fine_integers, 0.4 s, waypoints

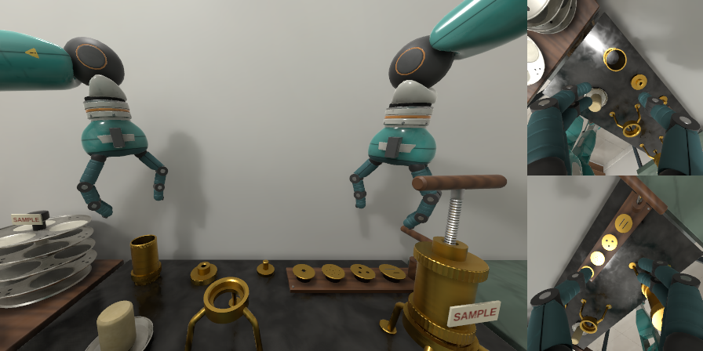R 565 -95 185, 14 6 -99, -52 -84 -12, 64, tips 0 -42 145, 12 40 147, -12 40 147. L 438 366 198, 12 -5 -99, 84 -52 13, 66, tips 0 42 145, 12 -41 147, -12 -41 147. Camera 197 28 291, 95 29 -14, 29 -96 0
56486,-9513,18504,-29214,8397,-1762,6443,0,-4152,14545,1152,4000,14656,-1152,4000,14655,43840,36568,19782,26509,14779,1183,6606,0,4223,14548,1152,-4094,14688,-1152,-4093,14688

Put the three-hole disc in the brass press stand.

58966,-7459,5684,-29390,11837,209,6433,0,-4096,14472,1152,4036,14658,-1152,4036,14658,46128,38318,12509,25522,18100,9,6678,0,4250,14590,1151,-4131,14690,-1151,-4131,14690
